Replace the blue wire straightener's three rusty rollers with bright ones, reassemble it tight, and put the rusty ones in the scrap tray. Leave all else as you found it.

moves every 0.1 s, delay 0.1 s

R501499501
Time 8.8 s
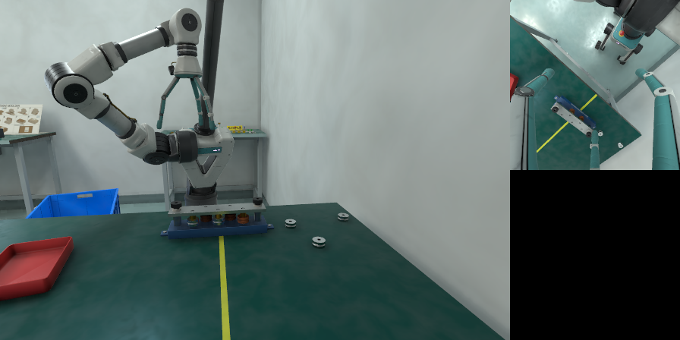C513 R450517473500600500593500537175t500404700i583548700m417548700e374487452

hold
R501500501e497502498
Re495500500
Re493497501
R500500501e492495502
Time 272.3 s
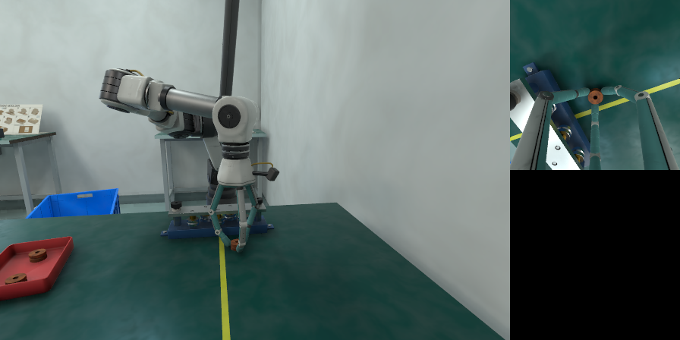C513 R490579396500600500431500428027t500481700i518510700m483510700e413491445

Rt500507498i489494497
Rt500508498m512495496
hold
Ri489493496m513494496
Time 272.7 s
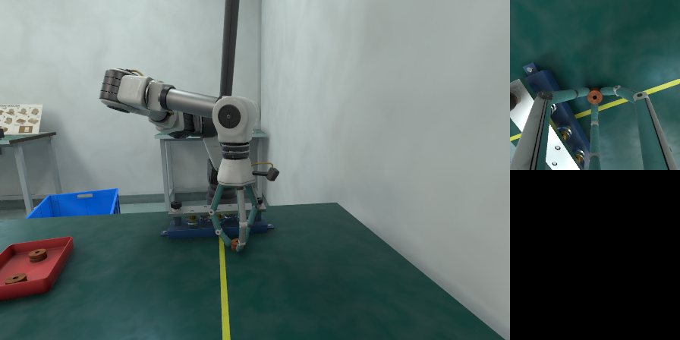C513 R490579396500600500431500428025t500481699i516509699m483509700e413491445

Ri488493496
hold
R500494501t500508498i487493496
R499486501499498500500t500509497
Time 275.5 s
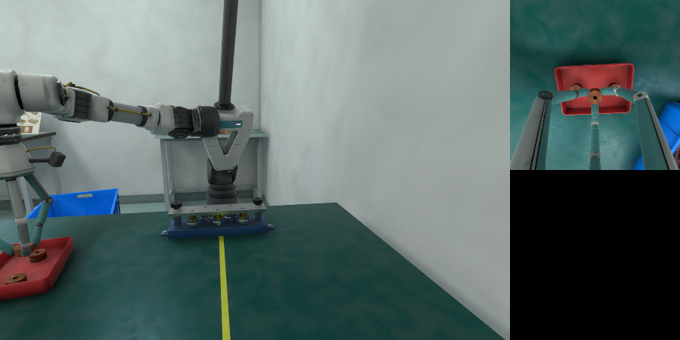C513 R388568372500600500476500403024t500482699i516509699m484509700e366499463

hold
Ri485492495m516493495
hold
R502498502
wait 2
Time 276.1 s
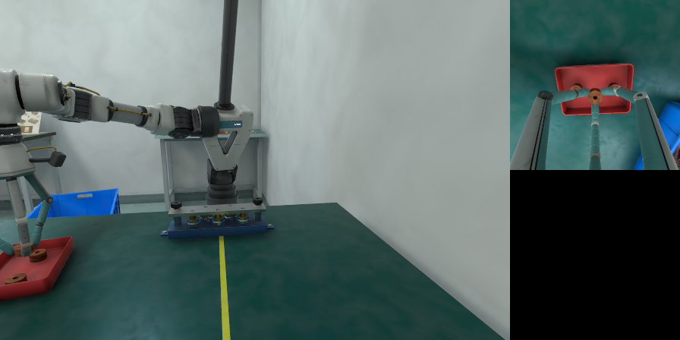C513 R388568372500600500476500403024t500482699i516509700m484510700e366499463

hold
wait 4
R501502502
R501508502
R500516501
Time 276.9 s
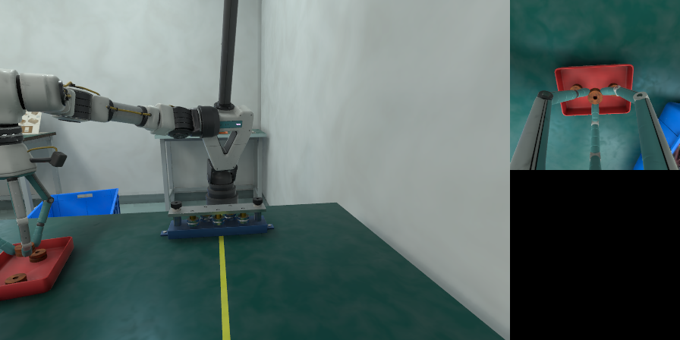C513 R389568373500600500476500403024t500482699i516509700m484510700e366499463

R500522501
R500521501
R500516502t500507498i488494496m512494496
R501508502t500502499i496498499m504498499
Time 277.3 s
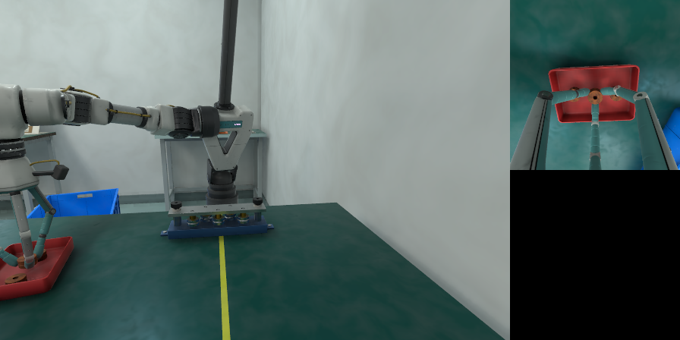C513 R388575372500600500476500403024t500482699i516509700m484510700e365502463

Rt500499500i501500500m499500500
Rt500499500i501501500m499501500
Rt500498500i501501500m499501500
Rt500498500i502501500m498501500
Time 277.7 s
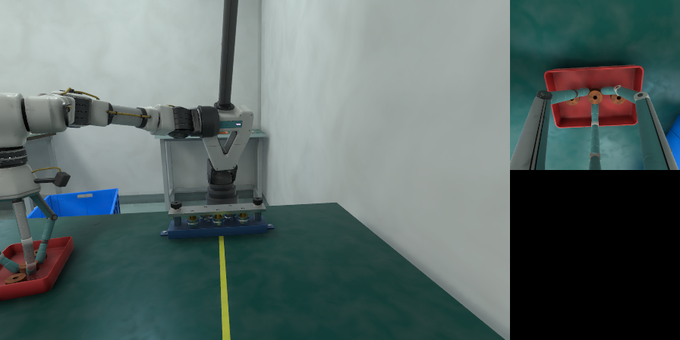C513 R389577373500600500476500403028t500480699i518510700m482510700e365503463

Rt500498500m498501500
Ri503501499m497502499
Ri502501500m498501500
Rt500499501i501501500m499500500
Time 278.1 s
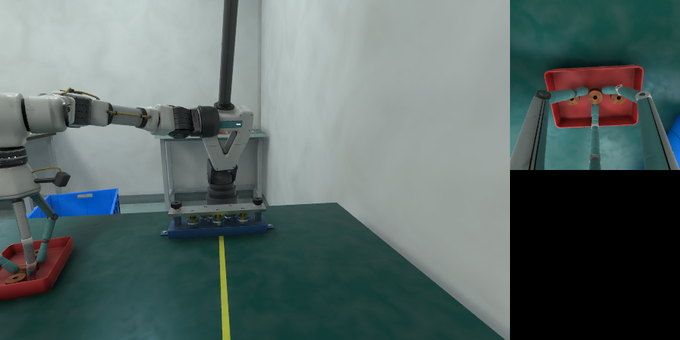C513 R389577372500600500476500403033t500478699i520511699m480512699e365503463

hold
hold
Rt500499500
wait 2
R500488501
R500475501t500498500i502501500m498501500
R501456502t500492500i507504500m493504500e508485497
R503444503t500487500i511506500m489507500e510480498
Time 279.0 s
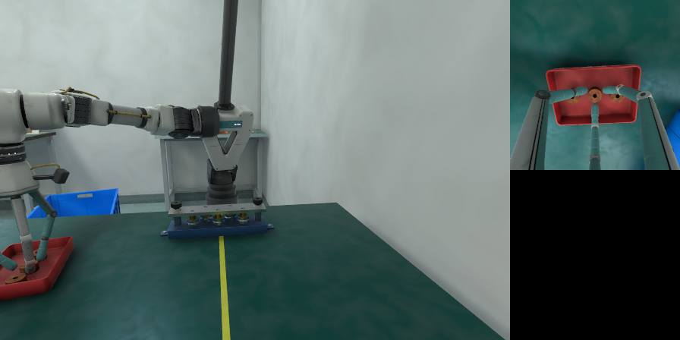C513 R388574372500600500476500403036t500475700i521512700m479512700e365502463

R508437506t500486500i512507500m488507500e512479496
R515437509e513480496
R525445514e511482498
R533454519e509481500
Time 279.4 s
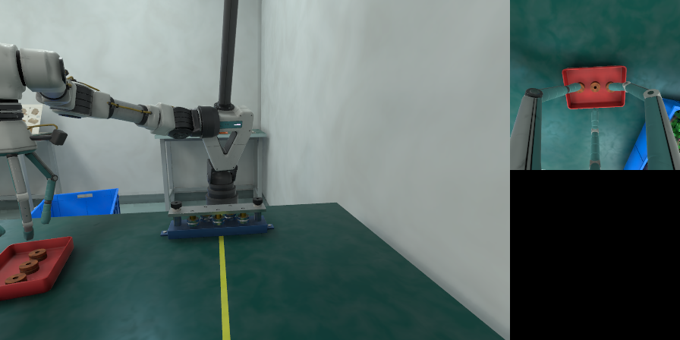C513 R391555373500600499476499403066t500460700i534520700m466520700e367495463

R535469520
R531483518
R520493512
hold
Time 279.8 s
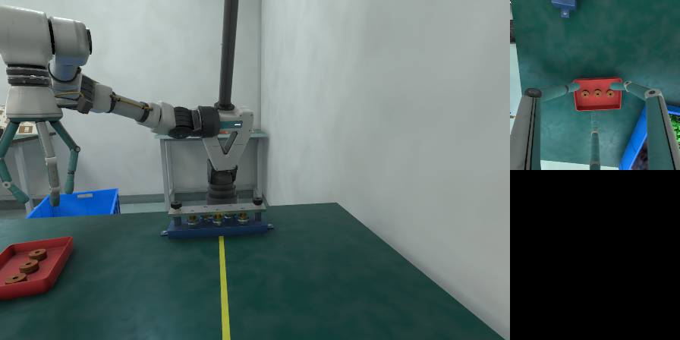C513 R402543379499600499476499403069t500459700i535520700m465520700e368490464

hold
hold
hold
hold
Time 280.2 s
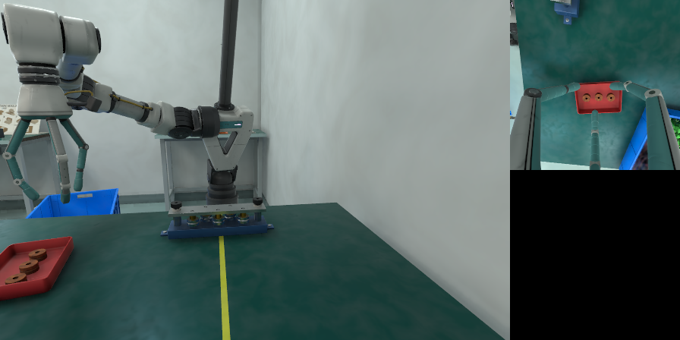C513 R404542381500600500476500403069t500459700i535520700m465520700e368490464

hold
hold
R501498502
hold
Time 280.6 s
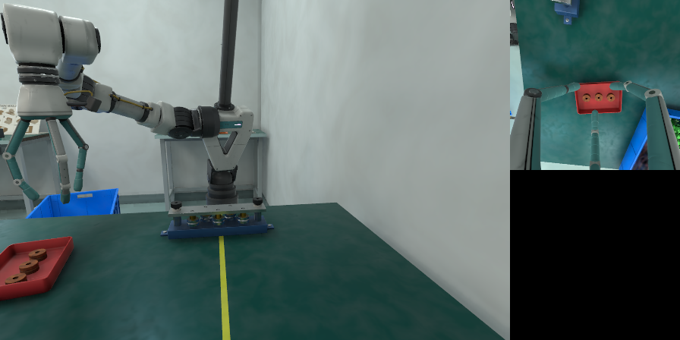C513 R404542380500600500476500403069t500459700i535520700m465520700e368490464

hold
hold
hold
hold
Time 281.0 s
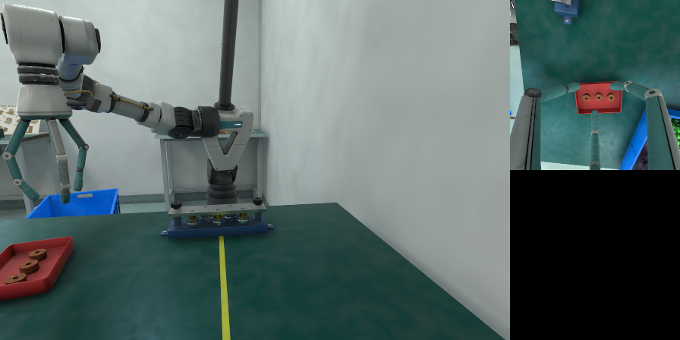C513 R404542381500600500476500403069t500459700i535520700m465520700e368490464

done
